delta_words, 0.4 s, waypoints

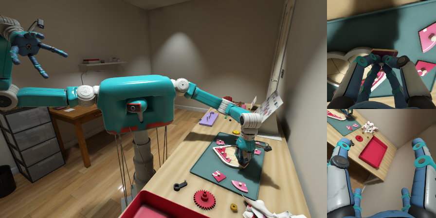R -403 -9 531, 77 53 -36, -49 12 -87, 126, tips 0 -73 123, 72 0 123, 0 72 123, -72 0 123. L 378 501 620, 0 100 1, -2 1 -100, 8, tips 0 11 123, 11 0 123, 0 -11 124, -11 0 124. Base. Camera 570, -1 33 94, 100 4 0

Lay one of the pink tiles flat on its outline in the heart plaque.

R right 0 tipaway 0 L left 8 down 2 away 26 ccw 46 close 8t500494497i492500496m500510495r510500495
